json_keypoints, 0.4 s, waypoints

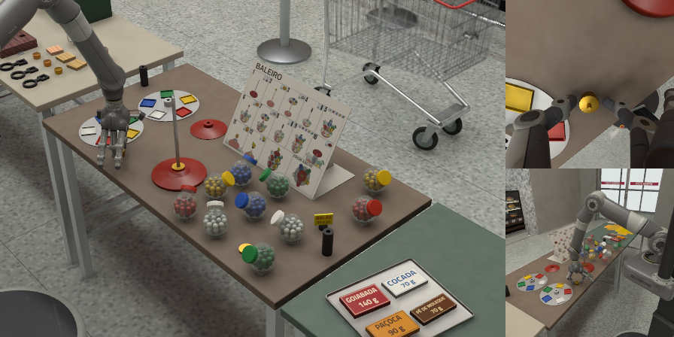R 546 196 27, -2 -3 -100, -50 -86 3, 44, tips 0 -35 175, 30 124 157, 0 33 178, -30 124 157. Base. Camera 165 -2018 1493, 30 76 -58, 93 -38 -1
{"arm": {"points": [547.7, 199.4, 147.0, 561.8, 223.4, 26.0, 529.6, 168.0, 28.2], "thumb": [0.0, -34.8, 175.4], "index": [30.3, 123.9, 157.4], "middle": [0.0, 32.6, 178.0], "ring": [-30.3, 123.8, 157.4]}, "base": [0.0, 0.0, 0.000]}

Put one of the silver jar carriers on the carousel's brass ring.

{"arm": {"points": [549.0, 202.5, 169.8, 563.1, 228.6, 48.7, 528.9, 169.8, 51.1], "thumb": [0.0, -36.8, 175.4], "index": [30.3, 124.3, 157.0], "middle": [0.0, 34.6, 178.0], "ring": [-30.3, 124.0, 157.4]}}
